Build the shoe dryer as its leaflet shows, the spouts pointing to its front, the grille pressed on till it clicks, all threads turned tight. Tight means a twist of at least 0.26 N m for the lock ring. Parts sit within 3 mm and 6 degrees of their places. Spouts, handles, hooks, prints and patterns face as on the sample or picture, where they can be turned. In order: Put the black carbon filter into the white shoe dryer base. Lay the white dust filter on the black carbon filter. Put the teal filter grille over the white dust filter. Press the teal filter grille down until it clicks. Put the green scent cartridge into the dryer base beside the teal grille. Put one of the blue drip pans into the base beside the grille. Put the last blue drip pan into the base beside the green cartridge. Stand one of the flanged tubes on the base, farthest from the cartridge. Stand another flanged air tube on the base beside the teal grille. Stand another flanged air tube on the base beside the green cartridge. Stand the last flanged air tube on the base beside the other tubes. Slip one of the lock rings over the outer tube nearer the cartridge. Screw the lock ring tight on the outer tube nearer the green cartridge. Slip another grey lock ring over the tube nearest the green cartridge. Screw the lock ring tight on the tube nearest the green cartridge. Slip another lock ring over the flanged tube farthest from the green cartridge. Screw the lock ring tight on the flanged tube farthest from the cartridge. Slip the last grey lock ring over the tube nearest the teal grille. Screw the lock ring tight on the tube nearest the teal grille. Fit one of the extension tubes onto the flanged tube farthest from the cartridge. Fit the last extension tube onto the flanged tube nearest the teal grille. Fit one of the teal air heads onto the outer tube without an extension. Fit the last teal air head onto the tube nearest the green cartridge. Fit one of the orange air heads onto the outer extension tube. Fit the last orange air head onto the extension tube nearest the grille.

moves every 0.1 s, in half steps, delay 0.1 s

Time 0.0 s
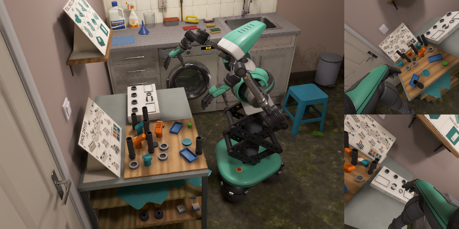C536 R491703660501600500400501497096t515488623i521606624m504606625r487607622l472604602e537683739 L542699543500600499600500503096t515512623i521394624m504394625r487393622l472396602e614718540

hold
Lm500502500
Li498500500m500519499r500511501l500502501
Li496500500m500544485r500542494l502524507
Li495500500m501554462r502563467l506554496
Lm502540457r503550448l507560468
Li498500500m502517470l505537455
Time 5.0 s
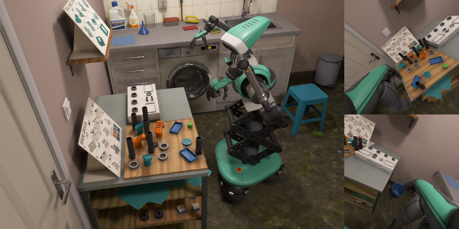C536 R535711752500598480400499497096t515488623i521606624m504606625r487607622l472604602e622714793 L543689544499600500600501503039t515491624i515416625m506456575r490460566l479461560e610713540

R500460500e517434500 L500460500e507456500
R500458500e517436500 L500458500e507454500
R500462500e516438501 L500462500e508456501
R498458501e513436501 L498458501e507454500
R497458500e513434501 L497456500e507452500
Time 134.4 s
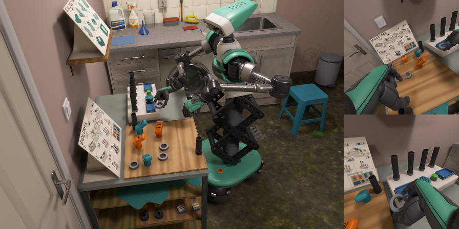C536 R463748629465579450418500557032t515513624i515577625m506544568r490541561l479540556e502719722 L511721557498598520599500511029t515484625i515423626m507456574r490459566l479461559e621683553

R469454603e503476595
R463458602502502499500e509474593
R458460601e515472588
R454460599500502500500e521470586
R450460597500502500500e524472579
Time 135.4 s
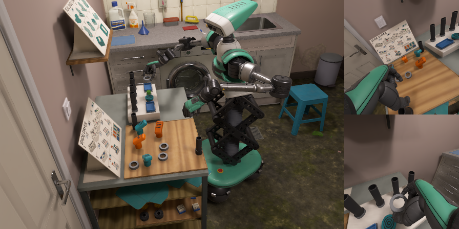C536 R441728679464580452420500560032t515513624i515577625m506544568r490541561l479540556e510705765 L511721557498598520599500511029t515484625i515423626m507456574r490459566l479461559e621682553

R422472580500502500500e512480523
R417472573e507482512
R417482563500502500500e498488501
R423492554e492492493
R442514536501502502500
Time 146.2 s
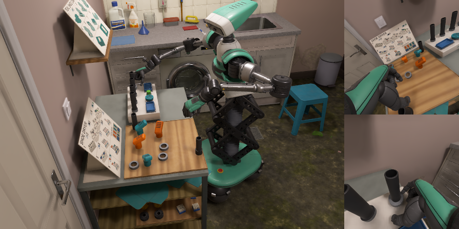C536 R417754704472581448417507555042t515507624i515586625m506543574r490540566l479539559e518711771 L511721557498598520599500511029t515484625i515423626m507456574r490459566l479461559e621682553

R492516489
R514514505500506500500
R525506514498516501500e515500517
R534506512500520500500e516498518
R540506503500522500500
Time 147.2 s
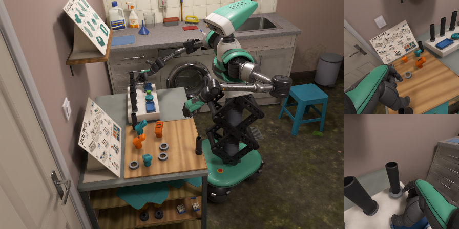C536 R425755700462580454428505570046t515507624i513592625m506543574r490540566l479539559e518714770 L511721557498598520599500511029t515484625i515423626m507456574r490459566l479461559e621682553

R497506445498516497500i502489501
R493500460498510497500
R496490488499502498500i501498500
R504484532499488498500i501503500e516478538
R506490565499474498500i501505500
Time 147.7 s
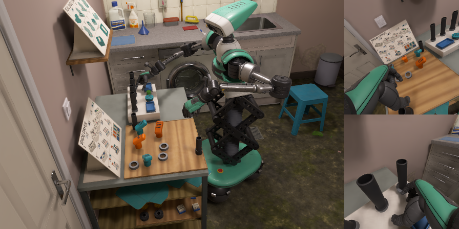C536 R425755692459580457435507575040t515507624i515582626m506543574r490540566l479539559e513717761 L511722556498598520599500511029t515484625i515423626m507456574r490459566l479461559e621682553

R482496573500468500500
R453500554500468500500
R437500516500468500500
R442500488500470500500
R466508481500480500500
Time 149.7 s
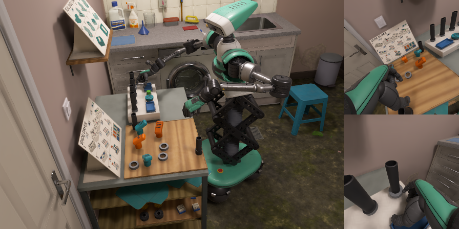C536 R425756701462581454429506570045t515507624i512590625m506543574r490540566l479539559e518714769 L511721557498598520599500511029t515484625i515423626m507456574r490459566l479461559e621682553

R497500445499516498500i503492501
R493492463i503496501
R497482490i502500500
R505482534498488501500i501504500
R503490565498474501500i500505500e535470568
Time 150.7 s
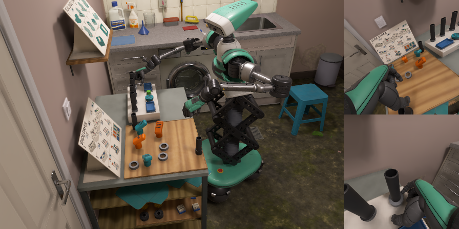C536 R417754704473581448417507555042t515507624i515586626m506543574r490540566l479539559e518711771 L511721557498598520599500511029t515484625i515423626m507456574r490459566l479461559e621682553

R491518492
R515516507500506500500
R526508515500516500500
R534506512500520500500
R538506502500520500500i498498499
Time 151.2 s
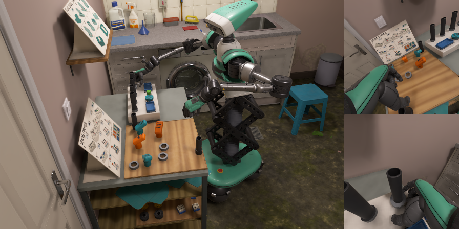C536 R417756704472580448417507555043t515507624i516588626m506543574r490540566l479539559e517712769 L511721557498598520599500511029t515484625i515423626m507456574r490459566l479461559e621682553

R539506489500520497500i498497499
R538506477500520497500i498496500e498508494
R531506465499520498500i499494500e489510481
R523506453499520498500i499492501
R510506446498520497500i500490501
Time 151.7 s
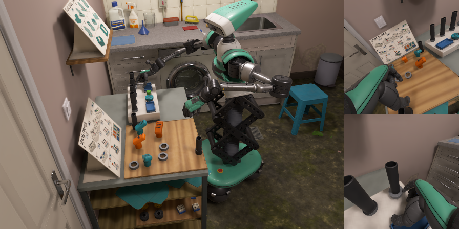C536 R425756701462580454428505569046t515507624i513592624m506543574r490540566l479539559e519714770 L511721557498598520599500511029t515484625i515423626m507456574r490459566l479461559e621682553

R498506444498516497500i502489501
R492500459498510497500i503492501
R496488488499502498500i502499500
R505482534500488500500i501504500
R506490565500474500500i500505500
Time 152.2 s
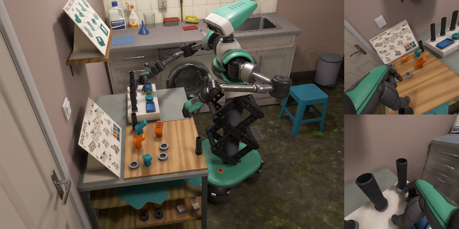C536 R425755692459581457435507575040t515507624i515582625m506543574r490540566l479539559e514717761 L511722556498598520599500511029t515484625i515423626m507456574r490459566l479461559e621682553

R481498571500468500500
R453500554500466500500
R439498518500468500500e487480499
R442500486500470500500e473486480
R465508479500480500500
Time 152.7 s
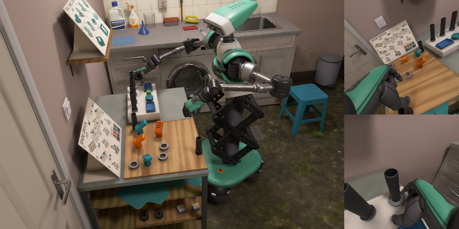C536 R417755704472581448417507555042t515507624i515586626m506543574r490540566l479539559e518712771 L511721557498598520599500511029t515484625i515423626m507456574r490459566l479461559e621682553

R491518492
R515514507500506500500
R528506514500516500500
R534506512500520500500
R538506502500522500500
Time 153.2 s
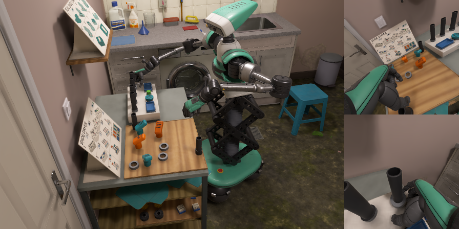C536 R417756704472580448417506555043t515507624i516588625m506543574r490540566l479539559e517712769 L511721557498598520599500511029t515484625i515423626m507456574r490459566l479461559e621683553

R539506489499522498500i499497500
R538506477500520497500
R531506465500520497500i499495500
R521506455499520498500i499493500
R508506447498518497500i500491500
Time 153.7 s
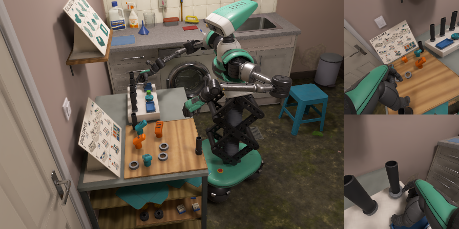C536 R425756700462580454428505570045t515507624i514592625m506543574r490540566l479539559e519715769 L511721557498598520599500511029t515484625i515423626m507456574r490459566l479461559e621683553

R497506445498516497500i501490501
R494498462498510497500
R499486488499502498500e491492494
R504484532500488500500i501503500e515476537
R503492565500476500500i501505500
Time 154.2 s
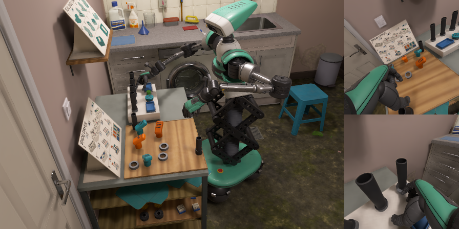C536 R425755692459580457434507575040t515507624i515581626m506543574r490540566l479539559e514718761 L511722556498598520599500511029t515484625i515423626m507456574r490459566l479461559e621683553

R481498571500468500500i500504500
R455500553500466500500
R439498518500468500500
R442500488500470500500
R465508479500480500500
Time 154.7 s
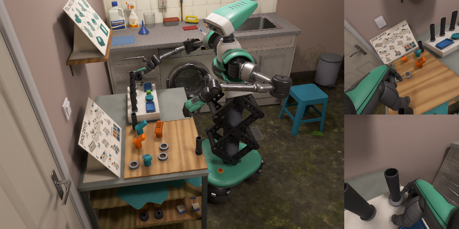C536 R417755704472581448417507555042t515507624i515586626m506543574r490540566l479539559e518712770 L511721557498598520599500511029t515484625i515423626m507456574r490459566l479461559e621682553

R493518490
R515514507500508500500
R526508515500516500500
R534506512500520500500
R538506502500520500500e512502513
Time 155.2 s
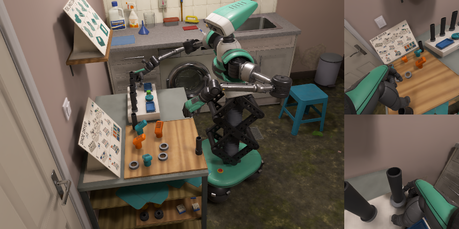C536 R417757704472580448417506555043t515507624i516588626m506543574r490540566l479539559e517713769 L511721557498598520599500511029t515484625i515423626m507456574r490459566l479461559e621682553

R540506490500520497500
R537504480500520497500
R533494481499516498500i498494500
R522486486499508498500i499491500
R487486509499492498500i500492500
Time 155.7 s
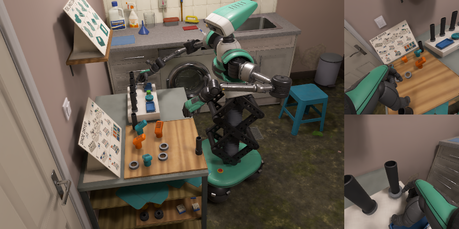C536 R425756702464580453426506567043t515507624i514587625m506543574r490540566l479539559e519715770 L511721557498598520599500511029t515484625i515423626m507456574r490459566l479461559e621683553

R453494527499476498500i501499500
R437498516500468500500i501502500
R444498492500470500500
R464496482500480500500i500502500
hold
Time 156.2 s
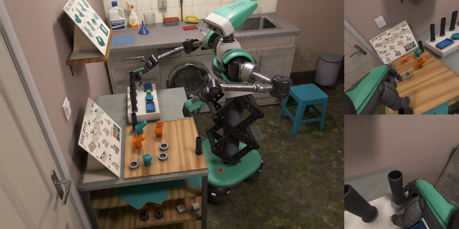C536 R415755703475580446414507551042t515507624i515585625m506543574r490540566l479539559e517712769 L511721557498598520599500511029t515484625i515423626m507456574r490459566l479461559e621683553

hold
hold
hold
hold
R497502502504508502500
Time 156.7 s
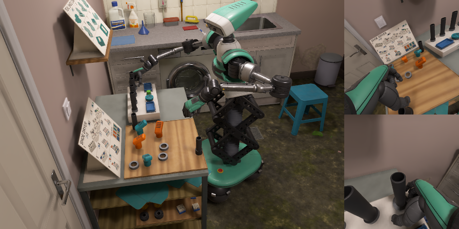C536 R414755702476580446413507549042t515507624i515586625m506543574r490540566l479539559e516712768 L511721557498598520599500511029t515484625i515423626m507456574r490459566l479461559e621683553

R495504504508516504500
R494506502509520506500
R492508503509518506500t500502500i500497500
R495520504505512504500t500504500i500495500
R498530501t500504500i500495500e498506494
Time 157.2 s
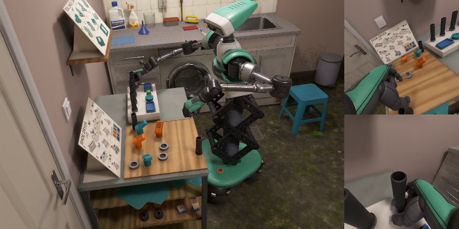C536 R412756703466583455420500560041t515508624i515584625m506543574r490540566l479539559e514714765 L511721557498598520599500511029t515484625i515423626m507456574r490459566l479461559e621683553

R500524500t500504500i500495500
Rt500504500i500495500
Ri500495500
Rt500504500i500501500
Rt500505500i500494500
Rt501517498i502482497m500500497r500500498l500500498
Rt502528494i503470493r500500497
Rt503530492i504469491m500500497r500500497l501500497
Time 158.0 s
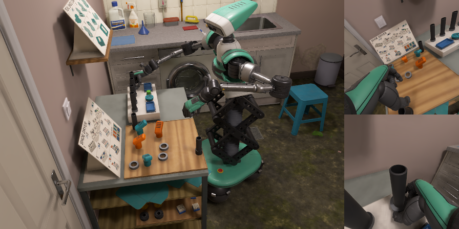C536 R412760703466583455421500561031t515515625i515578625m506544572r490540565l479539558e514715764 L511721557498598520599500511029t515484625i515423626m507456574r490459566l479461559e621683553

R502500499500502500500t502532492i504467491m500500497r500500497
R502498499500512500500m500500497r500500497l501501498
R503498498500524500500m500500497r500500497l500500498
R503498498500530500500i504467490m500500497r500500497l500500498
R503500498502530499500
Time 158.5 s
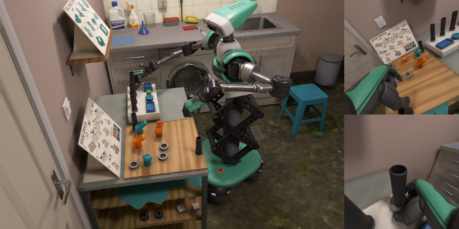C536 R412760703461583459428500570029t513516624i516577626m506544568r491540561l479540555e514716763 L511721557498598520599500511029t515484625i515423626m507456574r490459566l479461559e621683553

R503500498500530500500t505531492m500500497r500501497l500501498
R503500498501530502500
R503500498501524502500
R502500499503516500500t507531492m500501498r499501499l500501499
R502500499500512500500
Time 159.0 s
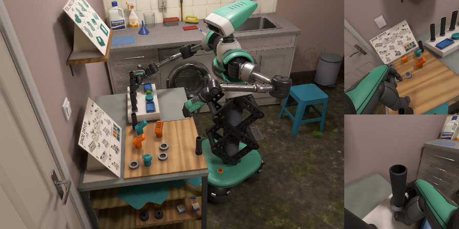C536 R412760703453583469446500584029t513517624i518577626m506544564r491541557l479540552e511719756 L511721557498598520599500511029t515484625i515423626m507456574r490459566l479461559e621683553

R500500500501512502500
R500498500501512502500t508531492i501467490r500501499l500501499
R502498499503512500500
R500500500500512500500
R502500499500512500500
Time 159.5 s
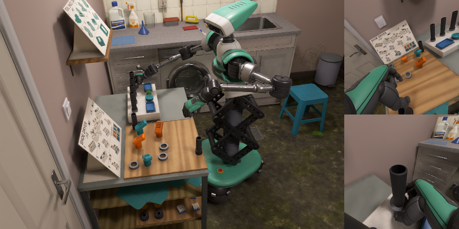C536 R412760703451583474454500589029t513516624i517577626m506545563r490542556l478542551e510719753 L511721557498598520599500511029t515484625i515423626m507456574r490459566l479461559e621683553

R503500500501512502500
R500500500503512500500e492496486
R502500499500512500500
R502500499500512500500
R501500502500512500500t509531492r500501500
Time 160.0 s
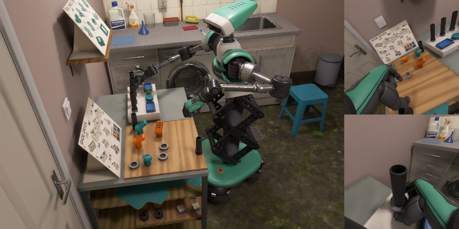C536 R412760703448583478462500592029t513516624i517577626m506545563r490542556l478542551e508719750 L511721557498598520599500511029t515484625i515423626m507456574r490459566l479461559e621683553

R501500502502514499500
R502500499500514500500
R500500500500498500500
Rt512531492
hold
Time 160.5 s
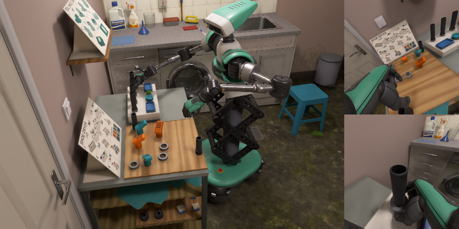C536 R412760703448583479464501593029t513517624i517577626m506545563r490543556l478542551e507720748 L511721557498598520599500511029t515484625i515423626m507456574r490459566l479461559e621683553

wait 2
R500498500t509524495i501475493
R500496500t503508499i499491499
Rt500499500i500501500
Rt500499500i500501500
Rt501499500i500502500
R500496500t501498500i500502500
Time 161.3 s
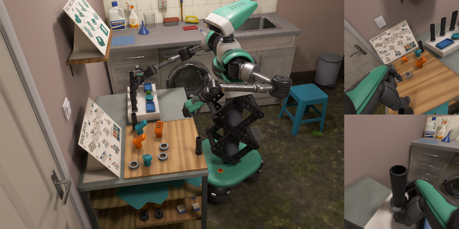C536 R412760703448583480464500593033t512514624i517579626m506545563r490543556l478542551e508720749 L511721557498598520599500511029t515484625i515423626m507456574r490459566l479461559e621683553

R500480500t502494500i500505500m500500502r500499501l500499501
R504460502500498500500t502491500i499508499m500499506r500498504l500500503
R518444514500490500500t501494500i498506499l500499504
R535440527500478500500t501497500m500500506r500499507l501498506
R556446543500470500500m500500506e544474597
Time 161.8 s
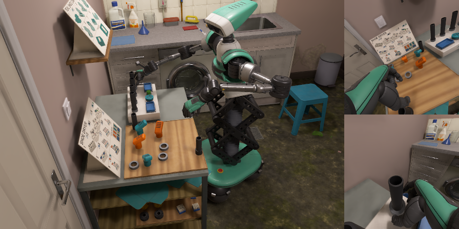C536 R415751704449583477460500592044t514506624i516587625m506544568r490541560l478541554e508718751 L511721557498598520599500511029t515484625i515423626m507456574r490459566l479461559e621683553

R574456553500466500500r500500504l500500502e561468609
R583466558502466499500t500501500r500500502l500500502e576462613
R583472558502466499500m500500501e586454606
R583476558502464499500r500500501
R584478557500464500500l501499501
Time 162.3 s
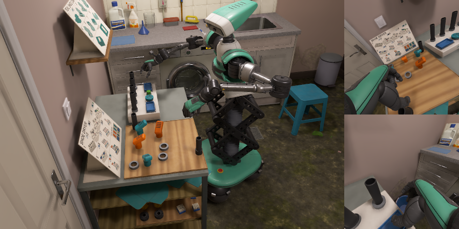C536 R434741717457583464436500576044t515506624i515588625m506544574r490540565l478540559e524709777 L511721557498598520599500511029t515484625i515423626m507456574r490459566l479461559e621683553

R587484557499464498500
R584490557500464497500
R571508549502468499500
R554524540500472500500
R531522522499482498500
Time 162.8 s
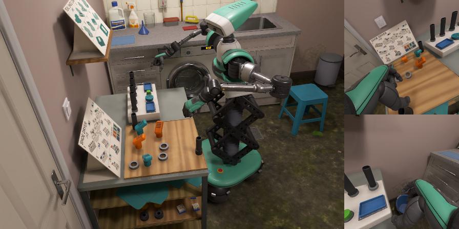C536 R455740730470583454416499554044t515506624i515588625m506544574r490540566l479539560e551688795 L511721557498598520599500511029t515484625i515423626m507456574r490459566l479461559e621683553

R510510510
R501502502
hold
hold
B500505505
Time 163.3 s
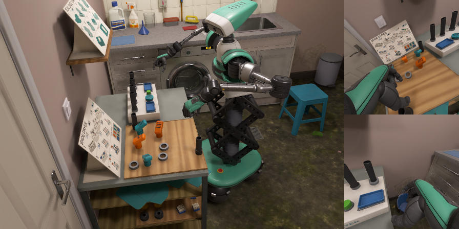C536 R457742732473583452413500550044t515506624i515588625m506544574r490540566l479539560e557683796 L511721557498598520599500511029t515484625i515423626m507456574r490459566l479461559e621683553

B500515513
B500526524
B499536532
B498544540
B498550545
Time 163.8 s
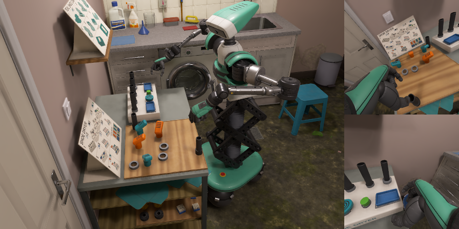C536 R454742712476583450410501543044t515506624i515588625m506544574r490540566l479539560e550683785 L521721541496598519598500519029t515484625i515423626m507456574r490459566l479461559e629683546

B498554549
B498555550
B498554549
B498551546
B498546542
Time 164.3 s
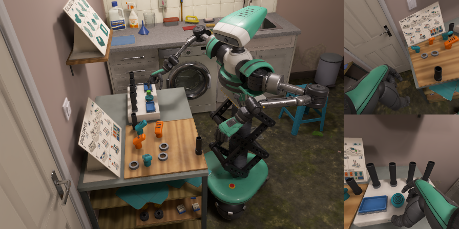C536 R454742661485583447404500527044t515506624i515588625m506544574r490540566l479539560e536683751 L549722504493598519594500535029t515484625i515423626m507456574r490459566l479461559e654683529

B499538535
B499529527
B500519517
B500509508
B503508508
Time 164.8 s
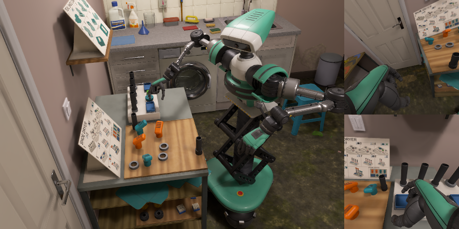C536 R459742632491584446402500517044t515506624i515588625m506544574r490540566l479539560e530683727 L569722485491598518590500545029t515484625i515423626m507456574r490459566l479461559e673683520

B508517518
B514532532
B518545543
B521554552
B522559557
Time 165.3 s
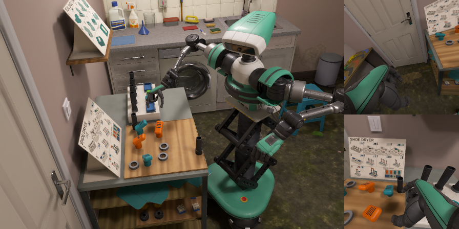C536 R458742604496583444400500507044t515506624i515588625m506544574r490540566l479539560e522683708 L583721469490598516585500553029t515484625i515423626m507456574r490459566l479461559e681683514

B522559559
B521557556
B520550551
B517542542
B513530530
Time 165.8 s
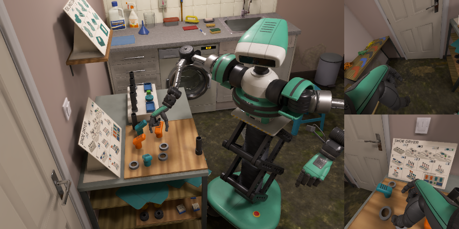C536 R468742546507584445401500488044t515506624i515588625m506544574r490540566l479539560e510683660 L617722437486598515573500569029t515484625i515423626m507456574r490459566l479461559e705683501

B507517517
hold
hold
hold
hold
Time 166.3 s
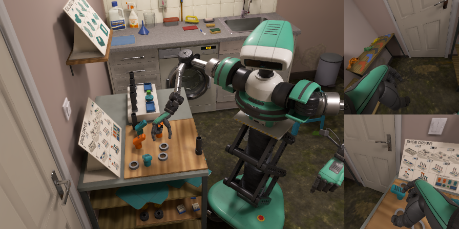C536 R471742534509583445401500484044t515506624i515588625m506544574r490540566l479539560e508683646 L624721433486598514570500572029t515484625i515423626m507456574r490459566l479461559e712683499

hold
hold
hold
hold
hold
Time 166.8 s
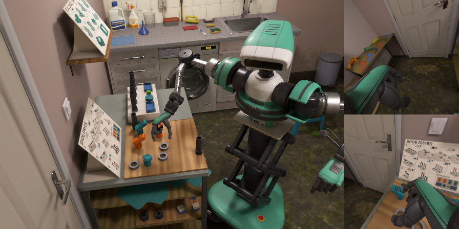C536 R472742534509583446401500483044t515506624i515588625m506544574r490540566l479539560e508683646 L625721432486598514570500572029t515484625i515423626m507456574r490459566l479461559e712683499

hold
R485488493500492500500t500498500i500502500
R468480487500482500500
R439494478500472500500i500501500
R419518471500466500500
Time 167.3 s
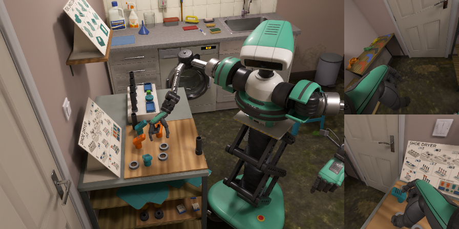C536 R467740532514583447403500475046t515505624i515589625m506544574r490540566l479539560e508683646 L625721432486598514570500572029t515484625i515423626m507456574r490459566l479461559e712683499

R406538467500462500500
R402546465501462502500
R404550464501462502500
R409552465501460502500
R420556469500462503500
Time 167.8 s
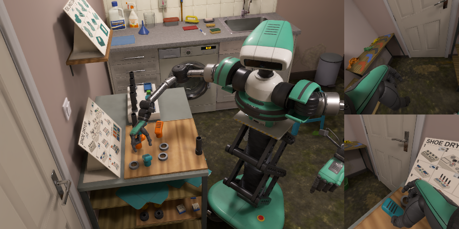C536 R444750524531584455417501445047t515505624i515589625m506544574r490540566l479539560e499699631 L624721432486598514570500572029t515484625i515423626m507456574r490459566l479461559e712683499

R430558472500466503500
R447562479500472500500
R469566485500478500500
R487552492501486502500
hold
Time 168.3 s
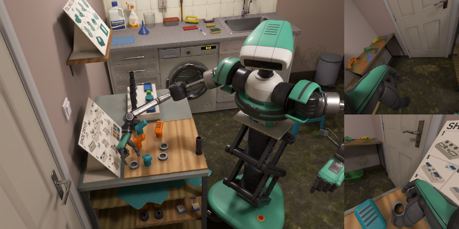C536 R431766519542583464434500425047t515505624i515589625m506544574r490540566l479539560e495713603 L624721432486598514570500572029t515484625i515423626m507456574r490459566l479461559e712683499

hold
hold
R501504502
R504518505
R503532508t500504500i500496500
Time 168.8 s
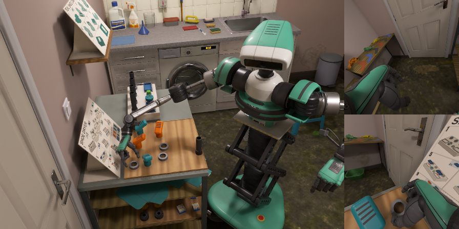C536 R431768519541584465435500424047t515505624i515589625m506544574r490540566l479539560e495714599 L624721432486598514570500572029t515484625i515423626m507456574r490459566l479461559e712683499

R503536508t500506500i500494500
R502530503i500494500
R502518499t500505500i500494500
R500506500t500505500i500495500
Ri500495500
